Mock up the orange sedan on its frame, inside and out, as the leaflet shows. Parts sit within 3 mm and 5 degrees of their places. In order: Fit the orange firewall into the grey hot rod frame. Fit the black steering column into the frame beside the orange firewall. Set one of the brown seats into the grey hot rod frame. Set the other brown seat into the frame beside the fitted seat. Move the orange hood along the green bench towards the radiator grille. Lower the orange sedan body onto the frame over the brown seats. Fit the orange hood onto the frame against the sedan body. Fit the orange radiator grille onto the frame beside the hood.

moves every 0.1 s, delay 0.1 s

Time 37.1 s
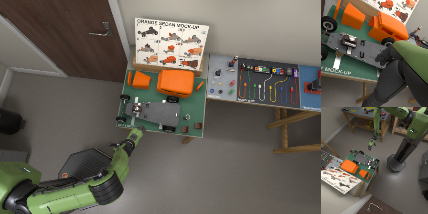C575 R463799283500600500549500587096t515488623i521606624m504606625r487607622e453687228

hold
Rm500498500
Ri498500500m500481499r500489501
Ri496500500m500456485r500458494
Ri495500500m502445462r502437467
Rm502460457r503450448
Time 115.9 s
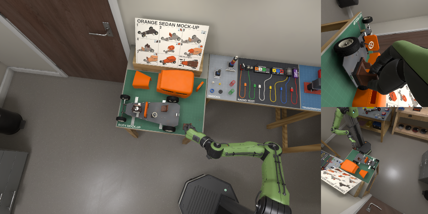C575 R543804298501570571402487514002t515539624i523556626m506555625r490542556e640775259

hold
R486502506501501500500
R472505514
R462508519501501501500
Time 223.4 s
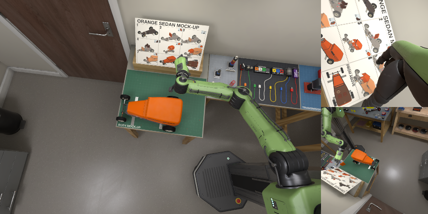C575 R536769383547577544463472588070t515488623i515602625m506543574r490540566e596737322

hold
hold
hold
hold
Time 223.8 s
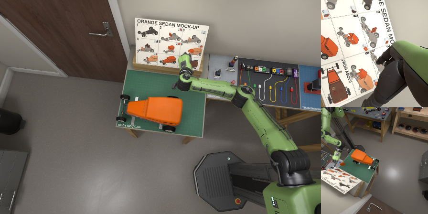C575 R538769385547577544464472589070t515488623i515602625m506543574r490540566e597737323

hold
hold
hold
R497511503501493498500t500505501i500495500
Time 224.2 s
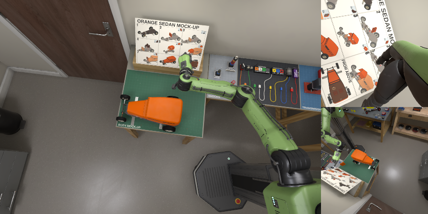C575 R539769385547577544464472589070t515488623i515602625m506543574r490540566e597737323

R496523507503486496500i500495500
R496528506503482495500t500507501i500498500
R495526503502481495500t500505501
R494524499502481496500
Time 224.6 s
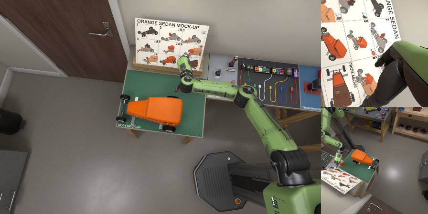C575 R537777387543573553448471581060t515493624i515593627m506543574r490540566e601738324

R494522496501482496500
R494521496500482496500t500504501
R494520496500482496500t500516501i500491501m500500498r500500498
R494519496499482496500t500499499i500504498m500501500r500499500
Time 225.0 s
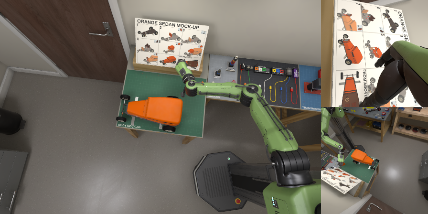C575 R534786387531569565427474563056t515497625i515593627m506543574r490540566e608738325

R494518496499482496500t500495499m500500501r500500501
R495517496499482496500r500500501
R496516496498482496500
R497516496498482495500
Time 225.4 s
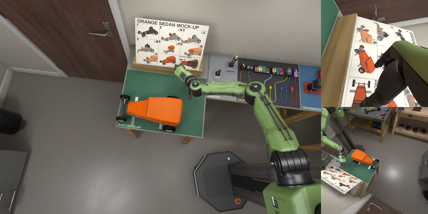C575 R532794386517569571411480541055t515498625i515592627m506544574r490540566e612735327

R498515496498482495500i500506498
R499514496498482495500t500514501i500495501m500500498r500500498
R500514496498483495500t501528500i501479501m500500497r500500497
R502513495498483495500t500497499i500507498m500500501r500500501
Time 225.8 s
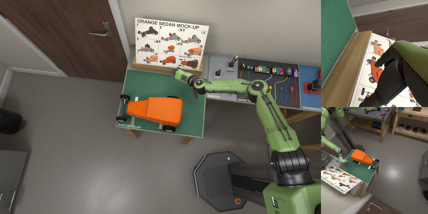C575 R530800384503570572402488516053t515500625i515592627m506543574r490540566e614733328

R504513495498482495500i499512497m500500502r500500502
R505512495498482496500
R507511495498483496500
R510510496498482496500
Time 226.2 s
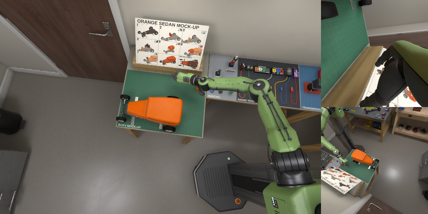C575 R531806382489572569401495490056t515499624i515596626m506543575r490540566e616731328

R512509496497482496500
R514508496497482497500
R517507497497482498500
R520507498497482499500
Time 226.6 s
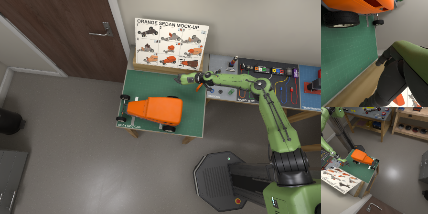C575 R535810380476575562407499464059t515497624i515597626m506543575r490540566e618730329

R522505498497482501500
R526505497497482502500
R531504495497482503500
R535504492497481504500
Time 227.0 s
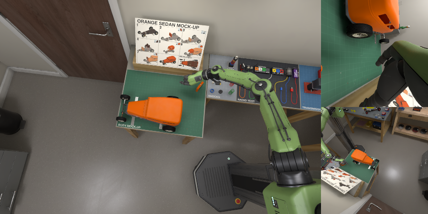C575 R544813379460577550420497441059t515497624i515597626m506543575r490540566e620732328

R539503488498481504500
R543502484497482504500
R544502482497483503500
R535508484499488502500
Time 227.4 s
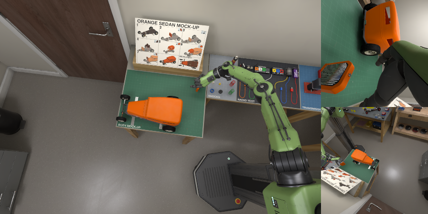C575 R560814374444575534439490421059t515497624i515597626m506543575r490540566e624736327

R522512489501494501500
R510509494
R502503498
hold
